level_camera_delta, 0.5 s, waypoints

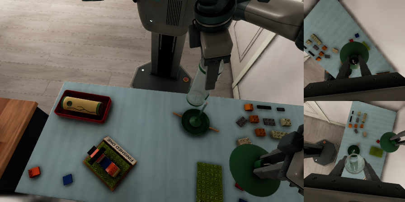R 154 363 282, 23 97 0, 0 0 -100, 60. L 286 448 61, 0 100 0, -64 0 -77, 31. Camera 725, 1 87 48, 100 -1 0

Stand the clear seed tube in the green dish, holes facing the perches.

R545523504499499500496 L500499500500500500469
